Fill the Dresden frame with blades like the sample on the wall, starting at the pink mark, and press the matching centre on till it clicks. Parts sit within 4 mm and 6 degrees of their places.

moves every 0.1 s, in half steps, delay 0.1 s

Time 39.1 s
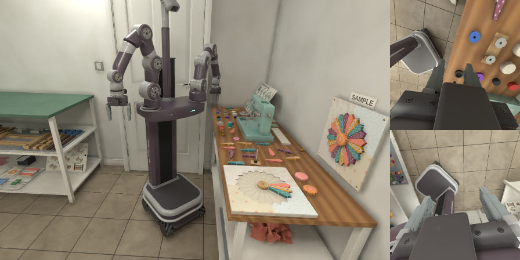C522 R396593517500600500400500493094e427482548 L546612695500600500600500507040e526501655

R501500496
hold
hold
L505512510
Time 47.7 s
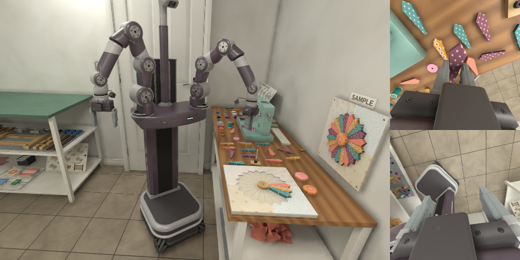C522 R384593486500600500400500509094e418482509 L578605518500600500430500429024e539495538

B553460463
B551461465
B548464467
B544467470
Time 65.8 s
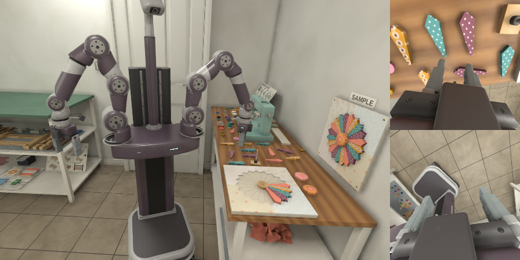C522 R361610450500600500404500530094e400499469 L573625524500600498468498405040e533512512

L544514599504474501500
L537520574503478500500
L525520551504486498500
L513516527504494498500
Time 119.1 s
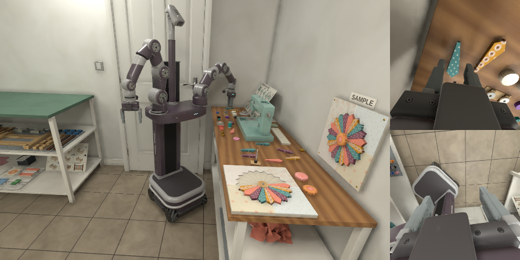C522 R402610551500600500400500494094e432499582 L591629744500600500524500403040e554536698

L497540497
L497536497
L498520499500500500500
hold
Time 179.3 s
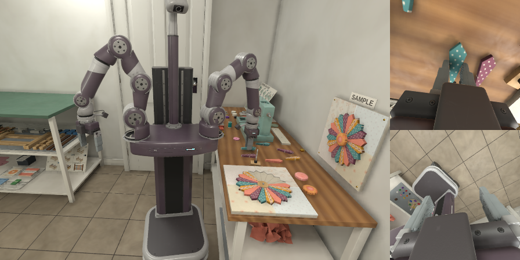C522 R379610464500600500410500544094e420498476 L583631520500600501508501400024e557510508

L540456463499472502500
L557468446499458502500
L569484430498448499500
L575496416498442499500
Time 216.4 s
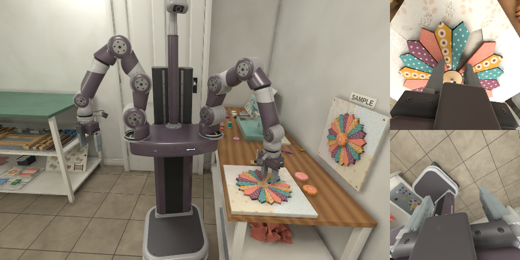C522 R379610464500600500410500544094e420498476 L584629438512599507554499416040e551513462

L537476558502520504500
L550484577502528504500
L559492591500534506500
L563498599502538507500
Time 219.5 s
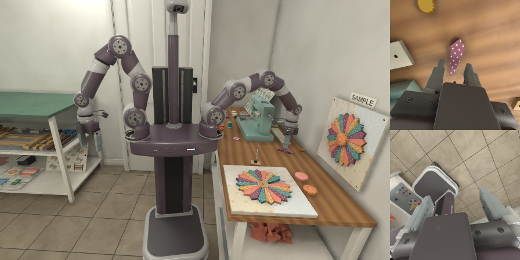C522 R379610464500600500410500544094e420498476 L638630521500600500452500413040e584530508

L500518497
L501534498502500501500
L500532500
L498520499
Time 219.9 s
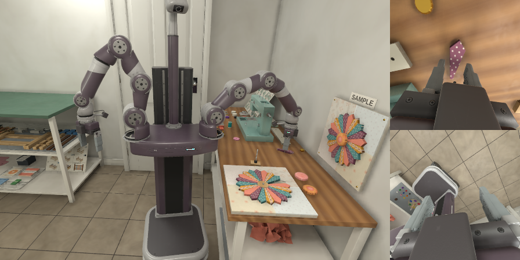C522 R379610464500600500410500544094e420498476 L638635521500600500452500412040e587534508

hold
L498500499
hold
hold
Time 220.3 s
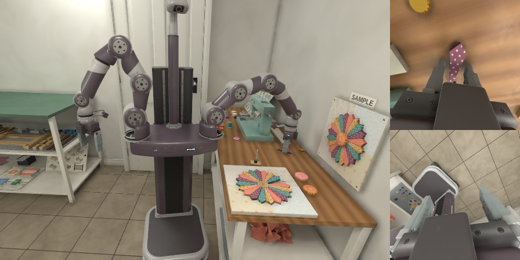C522 R379610464500600500410500544094e420498476 L638637521500600500452500413040e587535508

L498498499500500500479
hold
hold
hold
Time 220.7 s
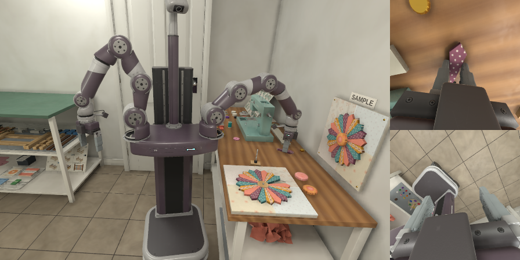C522 R379610464500600500410500544094e420498476 L638637521500600500452500413025e587535508

L498496499
L498484499500500500493
L497472497500498500504
L492458488500496500500
L485450471500492500500
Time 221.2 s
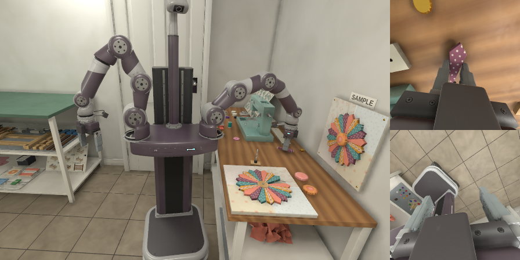C522 R379610464500600500410500544094e420498476 L638631520500600500453500412025e585531507

L469454444500486500500
L457466421500480500500
L449480400500474500500
L442494387499470502500
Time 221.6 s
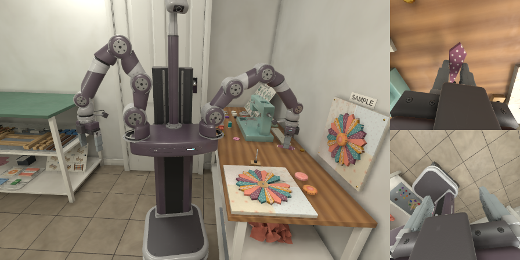C522 R379610464500600500410500544094e420498476 L628624500501600501469501405025e578520498

L440500382499468502500
L439500384499468502500
L439498384497470500500
L440498382497470500500
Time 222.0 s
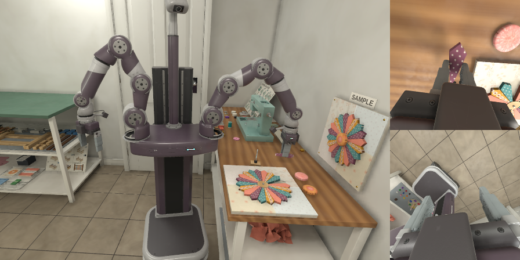C522 R379610464500600500410500544094e420498476 L616624478501600501490501401025e570515485

L440500382499468502500
L440500382499468502500
L442504387497470500500
L444510391497472500500
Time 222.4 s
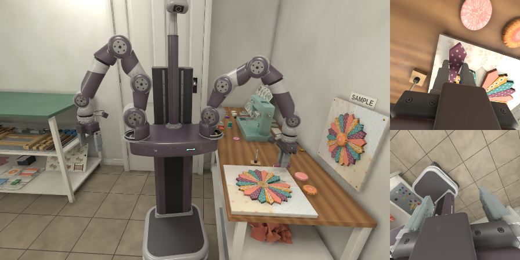C522 R379610464500600500410500544094e420498476 L603624453501600501513501401025e563513472

L454514413497476500500
L467518437497482500500
L480516462496490502500
L492512482497496500500
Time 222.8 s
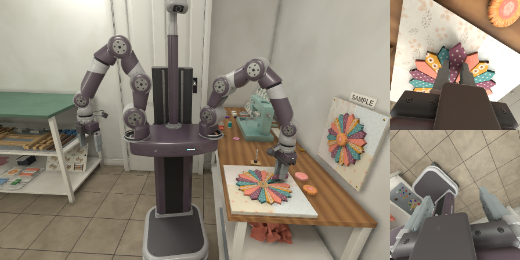C522 R379610464500600500410500544094e420498476 L595628438500600500527500404025e561516463

hold
hold
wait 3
L502500501
hold
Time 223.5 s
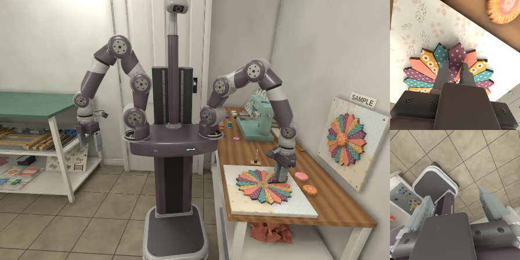C522 R379610464500600500410500544094e420498476 L595629437501600500527499404025e561516463

hold
hold
L499506502502500501500
L497512503
L496514502
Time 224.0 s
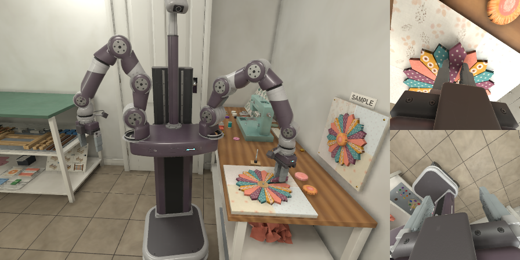C522 R379610464500600500410500544094e420498476 L595630438500600500527500404025e562517462

L497512500
L493506499
L490502497499500502500
L490500497
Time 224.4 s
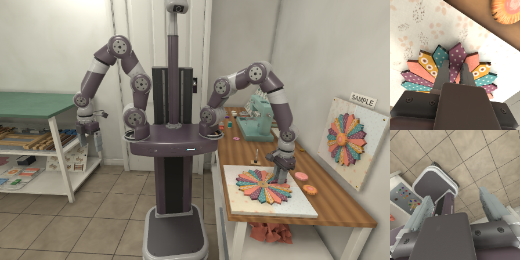C522 R379610464500600500410500544094e420498476 L594633437500600500527500404025e563518462

L491500498
hold
hold
hold
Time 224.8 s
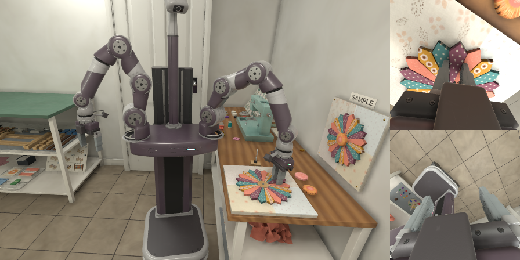C522 R379610464500600500410500544094e420498476 L593633437499600500527500404025e562518461

L499498502500500500540
L499498502500500500540
L500498500500500500540
L500498500500500500519
hold
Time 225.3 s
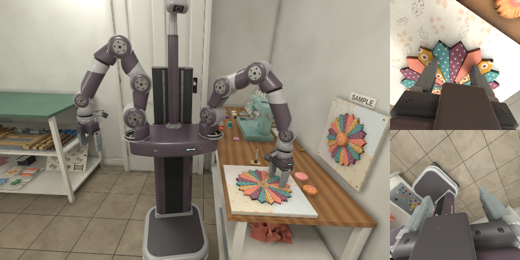C522 R379610464500600500410500544094e420498476 L593633437499600500527500404076e562518461

hold
L500494500
L500486500
L506478500500498500500
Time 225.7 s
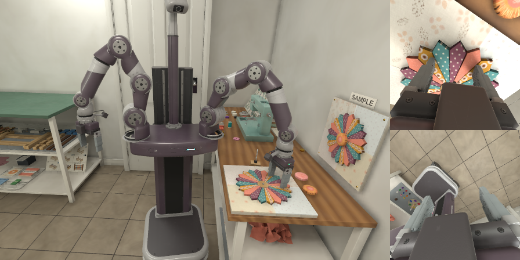C522 R379610464500600500410500544094e420498476 L593631437499600500527500404076e562517462

L518470497500496500500
L545468491501492498500
L574474485501488498500
L599486480500484500500
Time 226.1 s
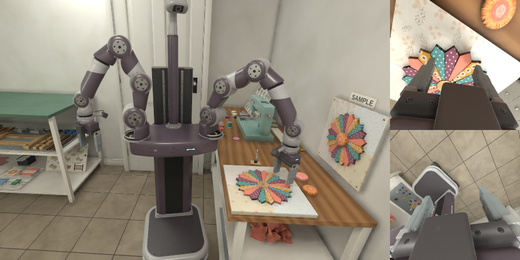C522 R379610464500600500410500544094e420498476 L603625435500600500533500406076e564517463

L615500477498480499500
L606512481500482497500
L585520484500486497500
L554520489500490497500
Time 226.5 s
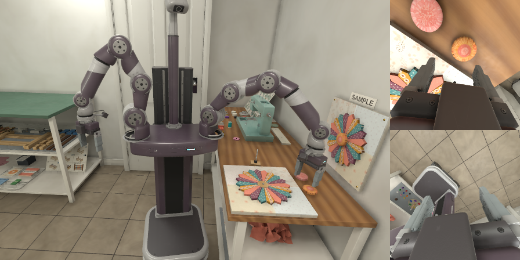C522 R379610464500600500410500544094e420498476 L625627430500600500545500411076e577529460

L528514495
L510508498498498499500
hold
hold
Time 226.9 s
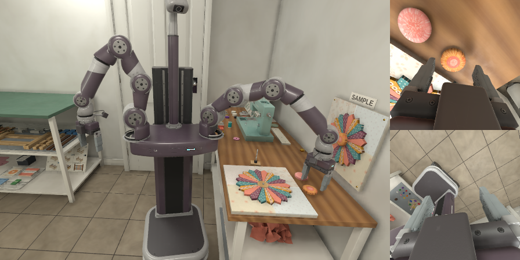C522 R379610464500600500410500544094e420498476 L629629430500600500547500412076e580533459

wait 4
L497498500
hold
hold
hold
L495518503
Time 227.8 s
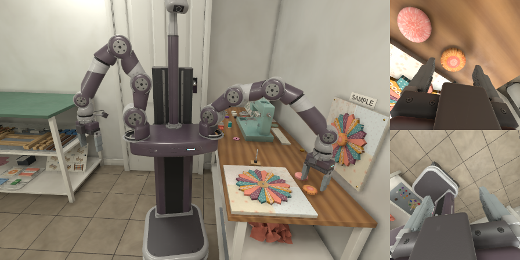C522 R379610464500600500410500544094e420498476 L629629430500600500547500412076e580533459

L492538506
L495538503
L499528502
L499516502
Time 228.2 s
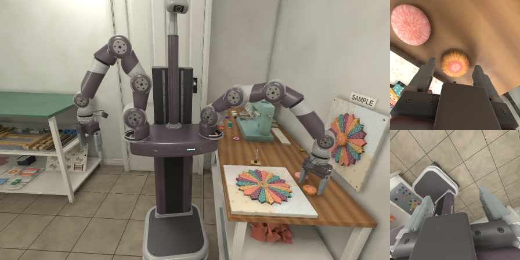C522 R379610464500600500410500544094e420498476 L628637430500600500547500412076e581537458

hold
hold
hold
L497498500500502500460
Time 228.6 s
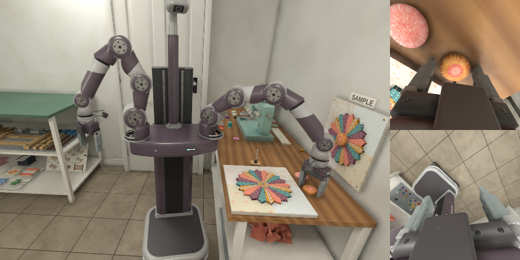C522 R379610464500600500410500544094e420498476 L628638430500600500547500412076e581537458

L497498500500502500460
L500496500501500498460
L500496500501500498490
L499490502500500500490
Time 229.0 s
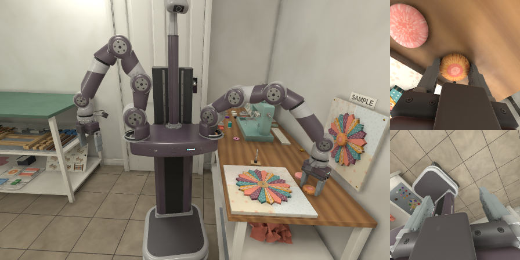C522 R379610464500600500410500544094e420498476 L628638430500600500546500411058e581537458

L499478502500500500490
L492462501
L476448500
L452446504
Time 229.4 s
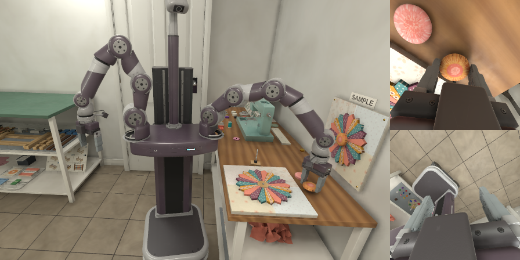C522 R379610464500600500410500544094e420498476 L626631430501600500546500411058e578531459

L422456504
L397470503
L377486505
L369498506
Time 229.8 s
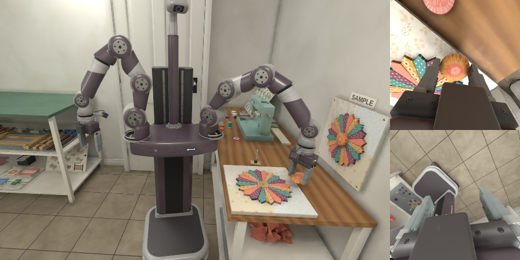C522 R379610464500600500410500544094e420498476 L601624431502600500546499411058e564518461

Re500502500 L371504505e439458500
L387508506
L408512505
L439512503
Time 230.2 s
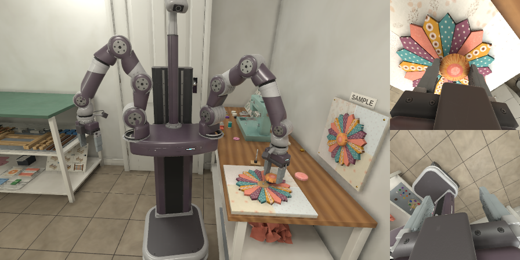C522 R379610464500600500410500544094e420499476 L580626432501600501546500411058e552511461

L470508501
L489506501
hold
hold
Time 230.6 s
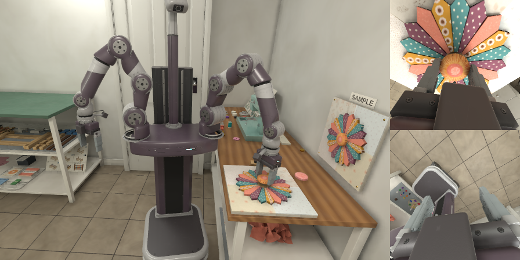C522 R379610464500600500410500544094e420499476 L576627433500600500547500411058e551511460

hold
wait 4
L500508500
L500518500
L500516500
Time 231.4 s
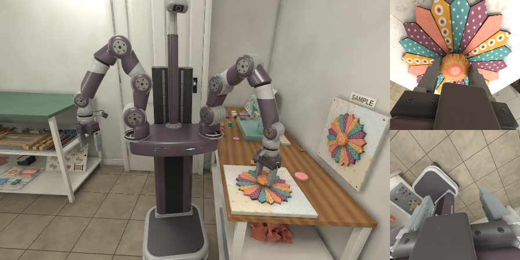C522 R379610464500600500410500544094e420499476 L576629433500600501547500411058e552512459

L500510500
L500508500
L500508500
L500508500
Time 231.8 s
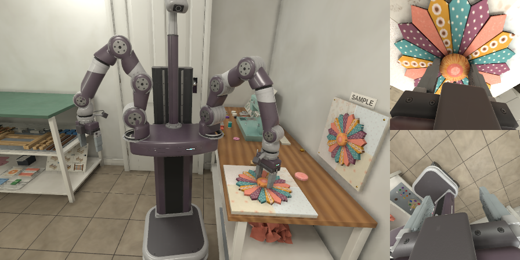C522 R379610464500600500410500544094e420499476 L576632432500600500547500411058e553514458

L502508501
L500510503
L500514503
L502518501
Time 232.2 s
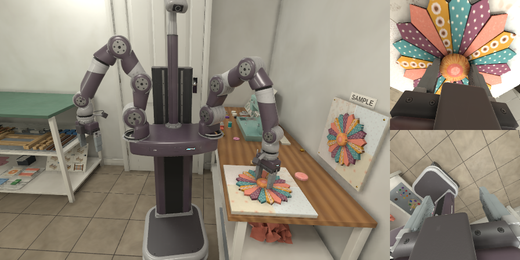C522 R379610464500600500410500544094e420498476 L576632432500600500546500411058e554514458

L502520501
L502524501
L502528501
hold
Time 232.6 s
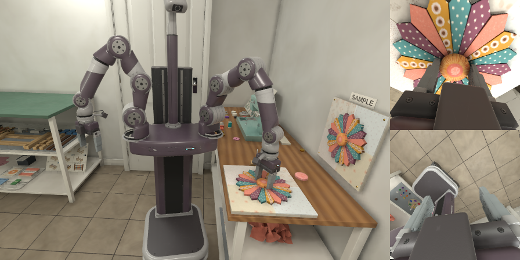C522 R378611464500600500410501544094e420498476 L576632432501600500546500411058e554515457

hold
hold
L502520501
L502512501
L502506501
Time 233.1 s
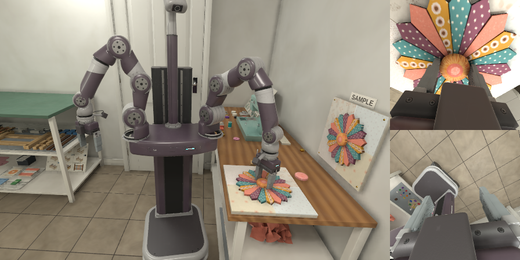C522 R379611464500600500410500544094e420499476 L576632432501600500546500411058e554514458

L502500501
L502498501
hold
L502496501
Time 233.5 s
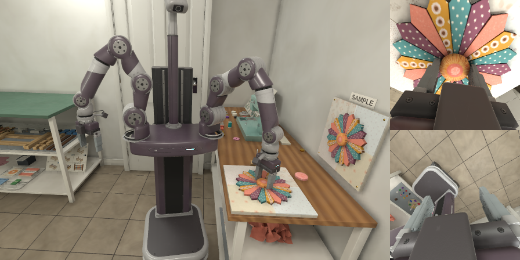C522 R379610464500600500410500544094e421499476 L576632432501600500546500411058e553514458

hold
hold
L500498500500500500500
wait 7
L500498500500500500536
hold
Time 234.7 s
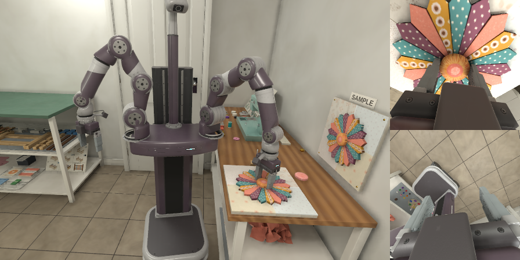C522 R379610464500600500410500544094e420498476 L576632432501600500546500411072e553514458

hold
L499500502
L499498502
L500488503
L500476503
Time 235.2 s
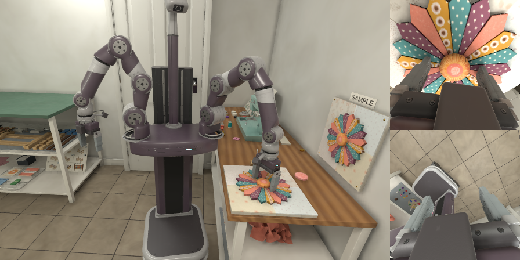C522 R379610464500600500410500544094e420499476 L576631432501600500546500411094e553513459

L496462505
L491452511
L483444520
L478440526
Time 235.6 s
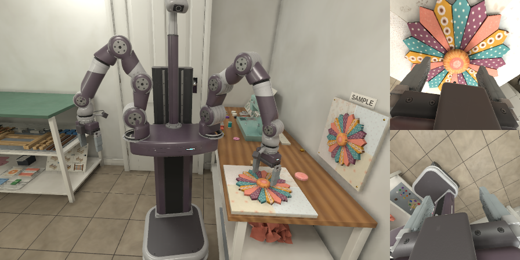C522 R379610464500600500410500544094e420499476 L575623434501600500546499411094e547507465

L472442529
L472448529
L479462524
L486476517
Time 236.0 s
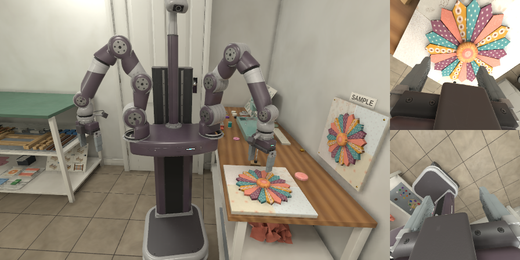C522 R379610464500600500410500544094e420499476 L569610441501600499546499411094e538500475

L493490508
L499496502
hold
L500500500
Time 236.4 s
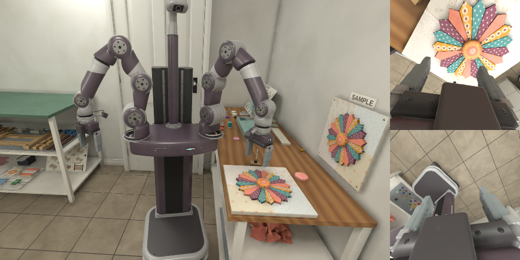C522 R379610464500600500410500544094e420499476 L568608442501600500546500411094e536500476

hold
hold
hold
hold
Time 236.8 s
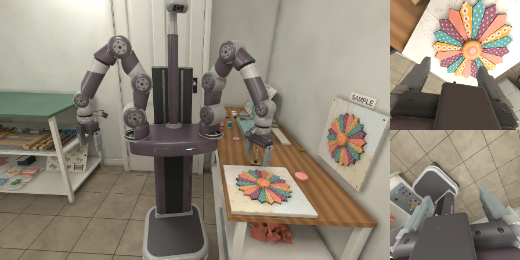C522 R379610464500600500410500544094e420499476 L568608442501600500546500411094e536500476

hold
hold
hold
hold
